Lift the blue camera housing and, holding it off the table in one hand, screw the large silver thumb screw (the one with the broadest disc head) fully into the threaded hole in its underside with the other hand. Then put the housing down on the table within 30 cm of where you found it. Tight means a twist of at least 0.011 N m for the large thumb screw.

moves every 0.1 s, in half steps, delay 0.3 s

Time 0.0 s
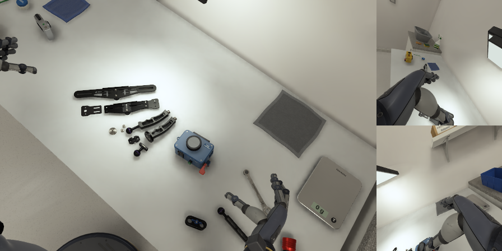C563 R553664295471548583593495535096t515488623i521606624m504606625r487607622l472604602e543715209 L414646367573546551562488422096t515512623i521394624m504394625r487393622l472396602e320649312

hold
R500494500 L500494500e500494500
R500480500e500480500 L500480500e500480500
R500464500e500464500 L500464500e500466500
R499454498e503454501 L499454498e501458504
R499450498e503452503 L499450498e502458506
R500454500e501456502 L500454500e501458504
R501466502e494464496 L501466502e498454494
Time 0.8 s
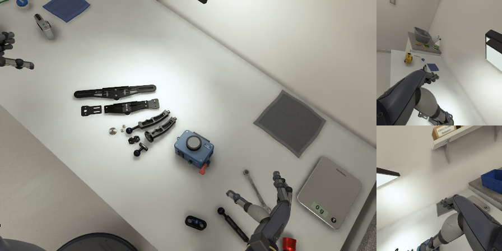C563 R553658295471548583593495535096t515488623i521606624m504606625r487607622l472604602e543711209 L414640367573546551562488422096t515512623i521394624m504394625r487393622l472396602e320645312

R500484500 L500482500e497470493
hold
hold
L501500502
hold
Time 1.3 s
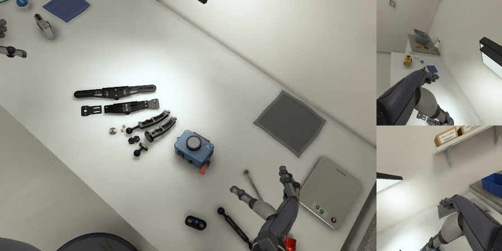C563 R553650295471548583593495535096t515488623i521606624m504606625r487607622l472604602e543701209 L413631367573546551562488422096t515512623i521394624m504394625r487393622l472396602e320634312

hold
Li499500500m500504500
Li498500500m500524497r500516501l500505502
Li496500500m501551480r500543492l502529507
Li495500500m502556456r502563465l506558492
Lm502536456r503549448l507559464
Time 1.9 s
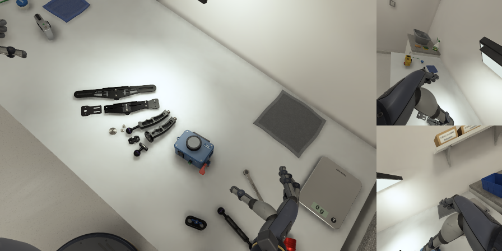C563 R553650295471548583593495535096t515488623i521606624m504606625r487607622l472604602e543701209 L414631367573546551562488422096t515512623i521394624m504394625r487393622l472396602e320634312

Lm501513472r502524457l505535455
Lm501503491l502509465
Lm500501495r500500495l500499486
Lr500500498
Lr500500498l500500498
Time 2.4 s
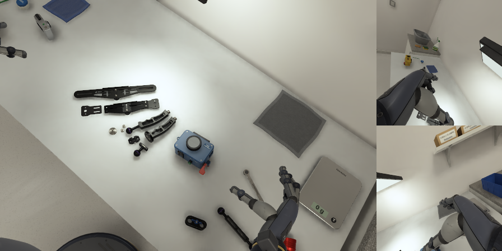C563 R553650295471548583593495535096t515488623i521606624m504606625r487607622l472604602e543701209 L414631367573546551562488422071t515512623i515396624m506456580r490460575l479462575e320634312

Ri501500500m501500500r500484501l500495502 Lr500500498
Ri502500500r500456492l502471507 Lr500500498
Rm502500500r502437465l506442492
Ri502500500r503451448l507441464
Rr502477456l505465455 Lr500499499
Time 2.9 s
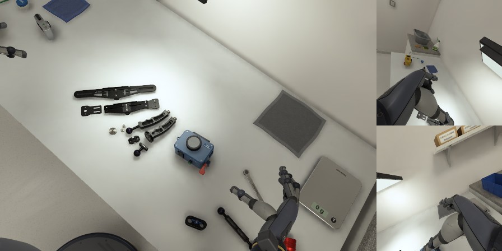C563 R553650295471548583593495535096t515488623i522605624m504606625r487598623l472601604e543701209 L414631367573546551562488422071t515512623i515396624m506457575r490461568l479461560e320634312

Rl501491465
Rr500500495l500500488
Rt500502501i500496501m500498500r500501496l501501494 L502500499t500498501i500502501
R500498511506498498500t500510501i500486501m500489500 L512514508499506509500t500489501i500511501
R499496526511496496500t500511501i500486501m500488500 L526534522498514518500t500488501i500512501
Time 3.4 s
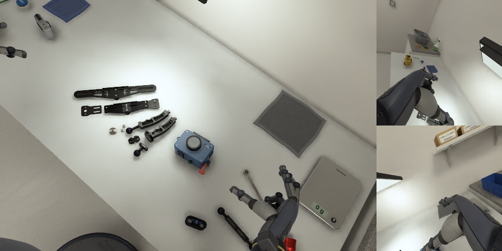C563 R553650295471548583593495535096t515488623i524605624m506606625r490539569l478539563e543701209 L414631367573546551562488422071t515512623i515396624m506457575r490460567l479461560e320634312

R501496542517494493500t500513501i500489500m500488500r500500499 L539554534498520529500t500487501i500512497
R500494554524492491500t500512500i500490500m500488500 L548572541497526536500i500510489
R495498558528492489500t500513500i500489500m500488500 L550580541497528537500t500496499i501512482
R492502557530490488500t500512500i500489500m500488500 L549584532497528537500t500499497i501510485
R485506549531488486500t500512500i500491500m500488500 L546588525499528535500t500496494i500503493
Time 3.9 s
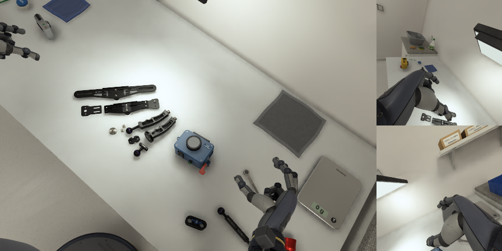C563 R553649301470541586592488538076t515501625i524590626m506593625r490540566l479539559e541703211 L420640371570558542554496416049t515498627i515411624m506457575r490460567l479461560e323636318

R480512542532486488500t500504500i500495500m500495500 L546590519498528533500t500490486i500503498
R475520535530484488500t500502500i500497500m500495500 L544590513498526533500t500489484
R470526529530482488500t500498500m500499500 L542592509498526533500t500490487
R466530518530480488500t500506499i500496499m500496499r500500499 L540596504497528531500t500498501i501505499m500500499r500500499l500500499
R462532506528480489500t500501500i500499500m500499500r501500500 L538596498499528530500t500503502i500501500
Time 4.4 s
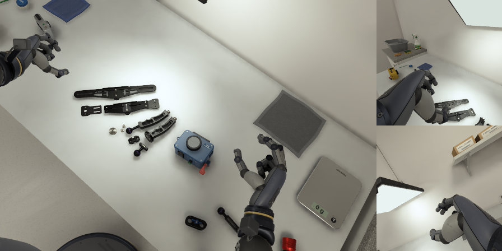C563 R549649315463520591584466542046t515516625i524576626m506577625r490540566l479539559e530712215 L432665378556580523529507404034t516489616i516423608m506457575r490460567l479461560e334649333

R462534496525480492500t500505499i500497499m500497499r500500499e505500442 L535594491499528530500t500498498
R464538490523480493500t499500500i500502500m500501500r500500501e496506457 L534592487498526529500t500500496
R466540485521480494500e467522481 L532594483498526527500t501498496m500500501
R465538481519480495500t500499501e438538505 L531596479498528527500t500501500i500501500
R463534476517480495500 L528594474498530527500t500498499i500499500
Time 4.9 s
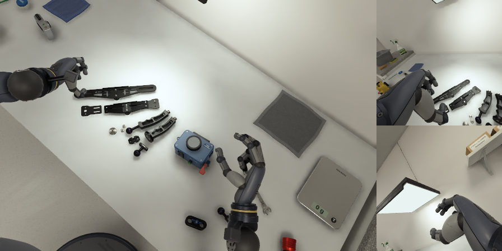C563 R539658317448503585572448546040t515519624i524573625m506574625r490540566l479539559e526716205 L441691378534594509501510400027t516483609i516426607m506457574r490460566l478461559e345664340

R463534471517480495500 L526594466499530526500
R466534468517482495500 L526594462499530524500i500499500
R467534466516482496500e450518498 L526594462499528524500
R472532468512484498500e468510489 L521590472498522518500
R478528470510484498500e475508490 L518582485499512509500
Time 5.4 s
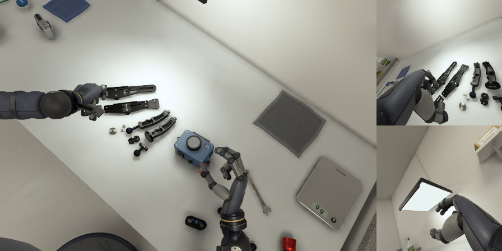C563 R528668310433491574561437548042t515518625i524575625m506575625r490540567l479539559e508726206 L449719369509600501469504405026t516481607i516425607m506457575r490460566l478461559e356678342

R480522476508486499500e482506492 L513568495500504504500
R484518481506490500500e491502488 L509554501
R491510488504494500500e498500490 L505532502
R496504495r500500499
L500500500
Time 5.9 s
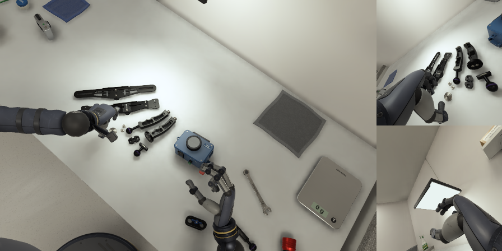C563 R522674303425486564554432549042t515518625i524575625m506575625r490540567l479539559e502728203 L453738365499600500459500409026t516481607i516425607m506457575r490460566l478461559e361686341

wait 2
L500500500
L499506503
L497524508
L494540511
L494546511e499506496
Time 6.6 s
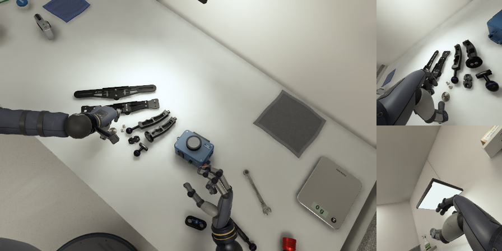C563 R522675302423485563554431549042t515518625i524575625m506575625r490540566l479539559e501728202 L453741366500600500459500409026t516481607i516425607m506457575r490460566l478461559e362687341

L495542508
L498534505
L500528500
L502520499
L502514499
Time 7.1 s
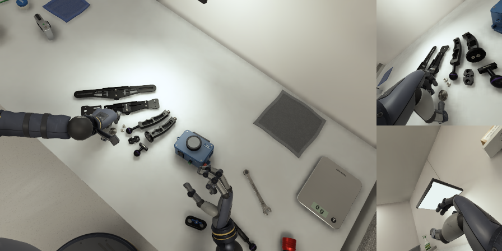C563 R522675302423485563554431549042t515518625i524575625m506575625r490540566l479539559e501728202 L452750368500600500459500409026t516481607i516425607m506457575r490460566l478461559e362689340

L499510498
hold
Li500500501
Lt501496500i500504501
hold
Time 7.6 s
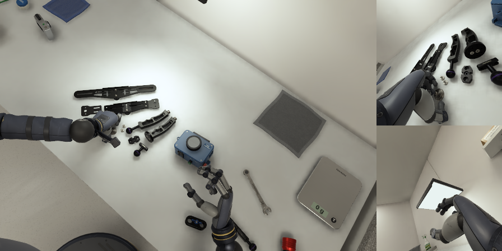C563 R521675302423485563554431549042t515518625i524575625m506575625r490540566l479539559e501728202 L452755368500600500459500409025t516481606i516425607m506457575r490460566l478461559e362691339

Li500504501
R500500500 L497508499i500504501
Li501504501
Lt501499501
Lt501497501i500504501
Lt501496501i500504501
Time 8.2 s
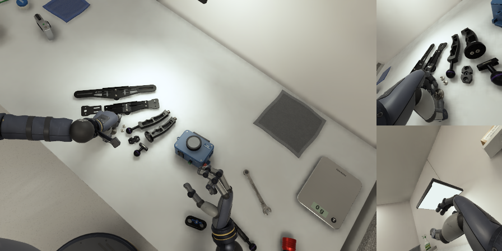C563 R521675302423485563554431549042t515518625i524575625m506575625r490540566l479539559e501728202 L452755368500600500459500409020t516478606i517429607m506457575r490460566l478461559e362691339

Li500504501
Li501504501
Lt500499500i500501500m500500499
Lt500497499i500502499m500500497r500500497l501499498
Li500502499
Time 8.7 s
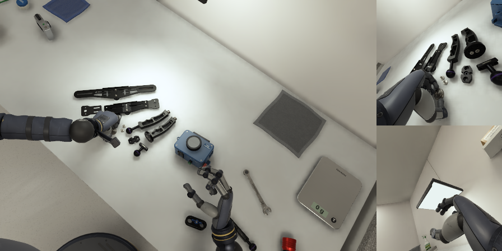C563 R521675301423485563554431549042t515518625i524575625m506575625r490540566l479539559e501728202 L452755368500600500459500409015t517475606i518434607m506457575r490460566l478461559e362691339

Lt500496499i500504499m500500497r500500497l501499497
Lm500500497r500500497
hold
Lm500500497r500500497l500500498
L498506501500500500500
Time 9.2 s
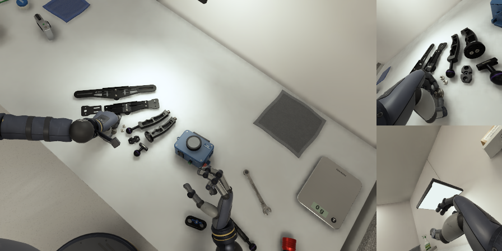C563 R521675301423485563554431549042t515518625i524575625m506575625r490540566l479539559e501728202 L452755368500600500459500409013t517474606i517434607m506456571r490460563l479460556e362691339

L498500501m500500497r500499497l500500498
L498488501
L498470501i501505499m500500497l500499498
L500448500
L502432499m500499498r500499499
L504420499497500499500
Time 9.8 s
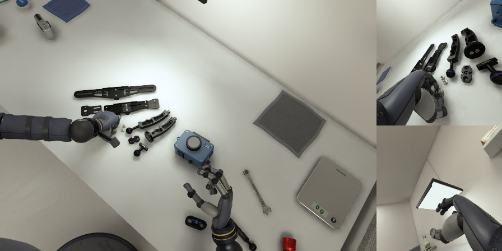C563 R522675302423485563554431549042t515518625i524575625m506575625r490540566l479539559e501728202 L452754368500600500459500409013t517473607i517434608m506456567r490459559l479460554e362691339

L508408493492498497500e498466518
L518404485486496491500e504466520
L530410471476492483500
L542420460467488476500
L549428455459484473500
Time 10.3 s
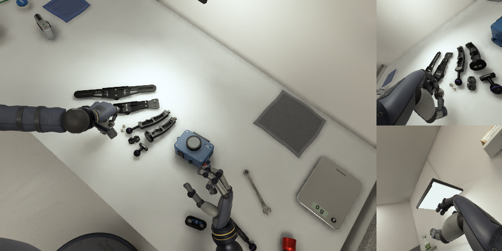C563 R522675302423485563554431549042t515518625i524575625m506575625r490540566l479539559e501728202 L453735367502600498460499408014t517473607i518434608m506455564r490458557l478459552e361684342

L552436452456484470500
L553440449455484468500
R498500501 L552440447455484468500
R496502506 L552440447456484470500
R488508513 L553442449456484470500
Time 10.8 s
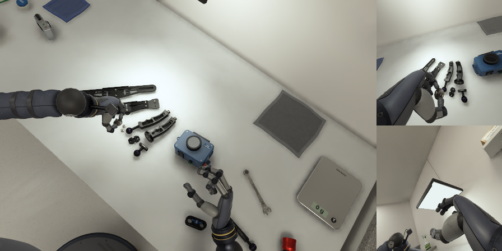C563 R522675302423485563554431549042t515518625i524575625m506575625r490540566l479539559e501728202 L466712355528590466469475408014t517473607i518434608m506455564r490458557l478459552e366683345

R478514526e500500506 L555444448456484470500
R466520539e506498504 L554444447455484468500
R455520550e506498510 L554442445457484467500
R451518551e495500521 L551446448459484471500
R455508543 L546452454464486473500
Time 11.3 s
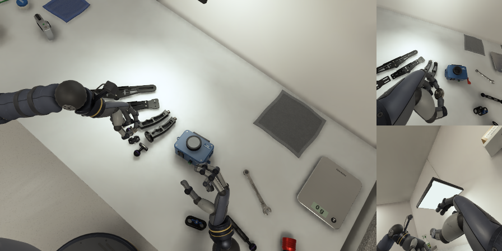C563 R519677305423485563554431549042t515518625i524575625m506575625r490540566l479539559e501728203 L480697341554563444471451418014t517473607i518434608m506455564r490458557l478459552e373687345

R462500534 L539460461470488477500
R469494525 L530470467476490482500
R477494518 L521476477482494488500
R484496513 L510488487491498493500
R488498509
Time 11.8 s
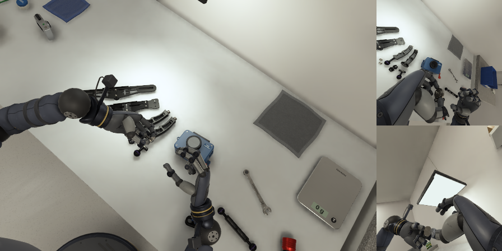C563 R507680317423485562554431549042t515518625i524575625m506575625r490540566l479539559e499728208 L494682328573524437466432435014t517473607i518434608m506455564r490458557l478459552e381696341

R493498505
hold
L500500500
hold
R496500501499500498500
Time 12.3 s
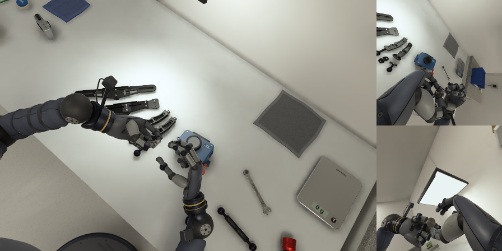C563 R503679320423485563554431549042t515518625i524575625m506575625r490540566l479539559e497729211 L497679325576514437464429440014t517473607i518434608m506455564r490458557l478459552e384699339

R487498510
R479496517499498498500
R477496518e507498508
R480496514e512496504 Le498494505
R485498510e511498502
R488498509e508498503
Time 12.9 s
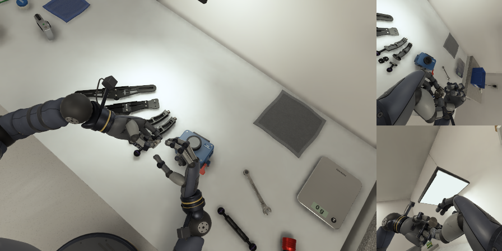C563 R501679322423486562553431549042t515518625i524575625m506575625r490540566l479539559e497728212 L497679325576515437464429439014t517473607i518434608m506455564r490458557l478459552e384699339

hold
hold
R500500500t500503499i500499500m500499500
Rt500507499i500496500m500496500
hold
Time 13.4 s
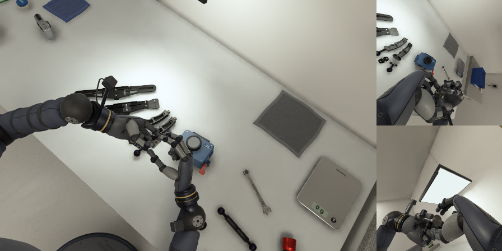C563 R497678325423486562552431550042t515518625i524575625m506575625r490540566l479539559e499728213 L497679325576515437464429439014t517473607i518434608m506455564r490458557l478459552e383698340

Rt500504500i500496500m500496500
Rt500503500i500496500m500496500
Ri500496500m500496500
Rt500503500i500496500m500496500
Rt500499500i500496500m500496500
Ri500496500m500496500
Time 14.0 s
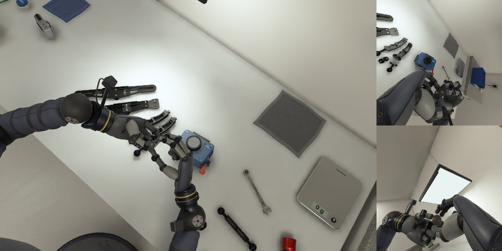C563 R497678325423486562552431550029t515525624i524569625m506569625r490540566l479539559e499728213 L497679325576515437464429439014t517473607i518434608m506455564r490458557l478459552e383698340

Ri500496500m500496500
Ri500501500m500501500
Rt500505499i500499499m500499499
Rt501510498i499497499m500497499r500500497l500500498
Rt501512498i499495499m500495499
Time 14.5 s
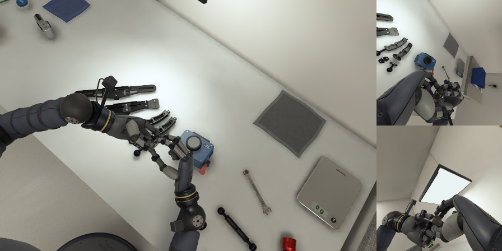C563 R497678325423486562552431550026t515524624i524564625m506565625r490540566l479539559e499728213 L497679325576515437464429440014t517473607i518434608m506455564r490458557l478459552e383698340

Rr500500497l501500497
Ri499494499m500495498r500500497
Rm500494498r500500497l501500498
Rr500500497l500500498
Rr500500497l500500498
Lt500498499i501505497r500499500
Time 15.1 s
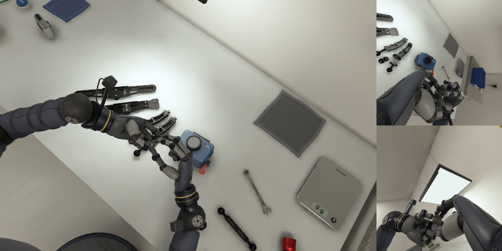C563 R497678325423486562552431550023t515527624i524565625m506565625r490540562l479539556e499728213 L497679325576515437464429439014t517473607i518434608m506455564r490458557l478459552e383698340

Rt500510497m500495498r500501497l500501498 Lt500499500i500502499
Lt500501500i500499500r500501500
Lt500502500i500498500r500501500
Rr499501499l500501498 Lt500503500i500497500
Lt499504500i499496500
Lt499507500i499492500m500501503r500500502l500500502
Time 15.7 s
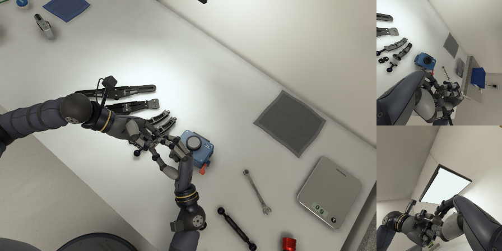C563 R497678325423486562552431550023t515527624i524564625m506564625r491540558l479540553e499728213 L497679325576515437464429439014t517474607i518434608m506455564r490458557l478459552e383698340

Rr500502499 Lm500500506r500501504
Lm500501507r500501503l501501505
Lm500500506l500501503
Lm500500504r500500502l500500503
L490498508m500500503l500500502
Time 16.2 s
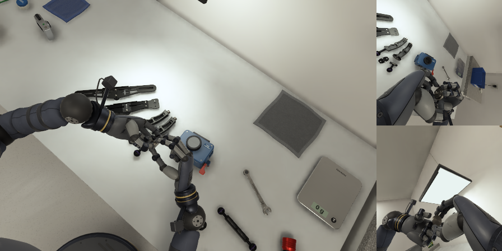C563 R497678325423486562552431550023t515527624i524564625m506564625r490542557l478541551e499728213 L497679325576515437464429439025t516481607i517426608m506456567r490459559l478459553e383698340

L478496519r500500502
L456494536r500500502
L439494554503500501500r500500502l500500501
R501498497500500494500 L451512566517504500500r500500502
R506498493501502487500 L479540573532510498500r500500502
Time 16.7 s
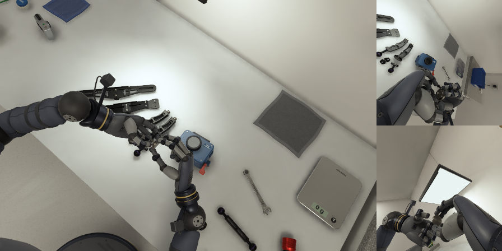C563 R497678325423486562552431550023t515527624i524564625m506564625r490543556l478541551e499728213 L495678327576515437464429439027t516482607i517424608m506456574r490460563l478460558e381697340

R518498485504504473500 L509564572542512499500l501501501
R527496476507506458500 L526574567548512496500
R531494471511508444500 L535578562551514497500
R531494469510508438500 L534578560551514497500
R532492466511508435500 L534576560551512497500
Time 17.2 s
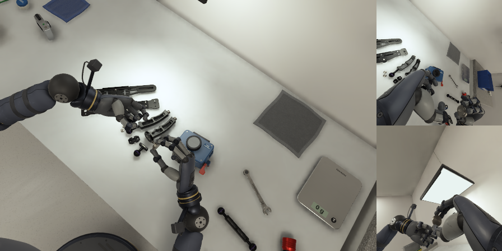C563 R498678323423494563545425548023t515527624i524564625m506564625r490543556l478541551e503727212 L486686344573527437460443429027t516482607i517424608m506457574r490460566l478460559e370694340

R532494466511508435500 L534578560551512497500
R532494466511508435500e561466470 L536580553549512498500
R530496467509508436500 L538584543542510499500
R527494466509508436500 L537582522529506497500
R526496468509508441500 L533574498514502499500
